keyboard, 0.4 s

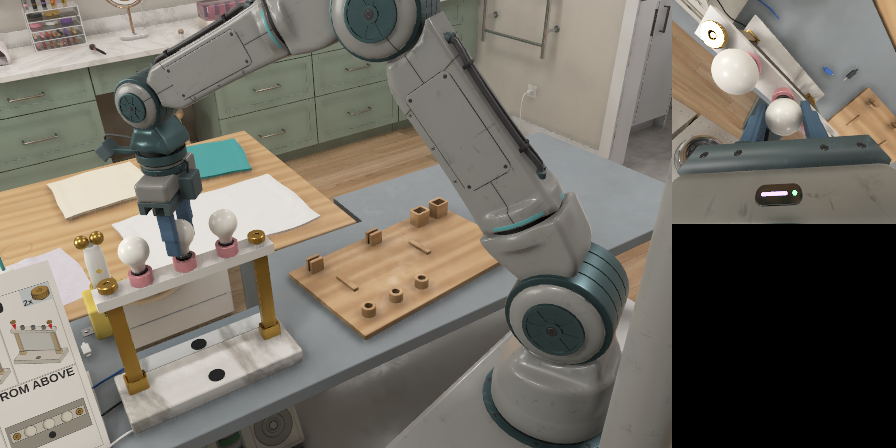R -263 484 784, 0 100 1, 16 -1 99, 43. Camera 759, -3 51 86, 100 5 0

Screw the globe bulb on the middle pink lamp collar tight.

> f1 e46 x3
